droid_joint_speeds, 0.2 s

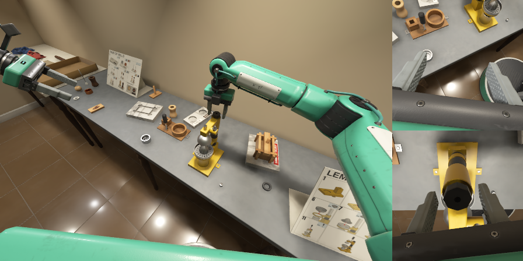R joints 86 18 -80 82 -95 98 82, 645 -35 287, 0 0 -100, -32 -95 0, 55. L joints 112 87 -94 99 -50 78 -51, 527 458 449, 31 -65 -69, -90 -43 0, 80. Torso joints 728. Base. Camera 136 10 700, 69 6 -72, 9 -100 0

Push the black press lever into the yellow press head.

[0.00, 0.00, 0.00, 0.00, 0.00, 0.00, 0.00, 0.50, 0.00, 0.00, 0.00, 0.00, 0.00, 0.00, 0.00, 0.27, 0.000, 0.000, 0.000, 0.00]
